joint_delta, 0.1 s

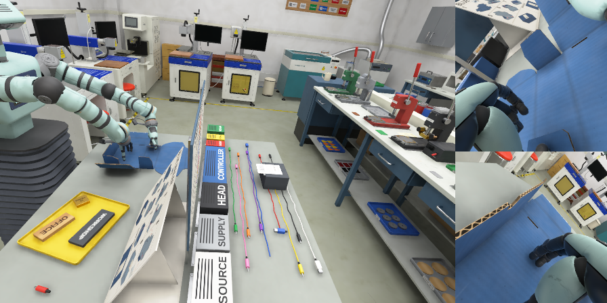R joints 104 24 -134 73 10 34 66, 500 -7 864, 1 2 -100, -4 100 2, 74, tips 13 -3 105, 18 83 105, 4 83 105. L joints 65 27 -53 55 102 -54 -23, 621 49 877, 6 -11 -99, -49 86 -13, 28, tips 14 -12 90, 13 -68 91, 5 -36 62. Torso joints 277. Base. Camera 921 -1039 1538, 7 86 -51, 99 -2 11

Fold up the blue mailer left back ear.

R493486492485498503506502t499501500i500499500m499506501 L512466492447495494490501t500500500i500500500m500500500 B500500500
